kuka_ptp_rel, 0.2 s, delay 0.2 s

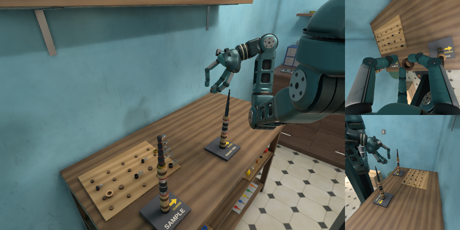R joints 60 44 116 88 -107 166, 420 -222 346, 41 36 -84, -75 -39 -54, 28, tips 0 -20 151, 20 12 151, -21 12 152. Torso joints 614. Base. Camera 110 446 625, 53 -69 -49, -80 -60 -3

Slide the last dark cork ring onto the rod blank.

PTP_REL {A1 2.86, A2 0.95, A3 -1.77, A4 1.46, A5 -0.31, A6 -0.89}
GRIP(13.4)
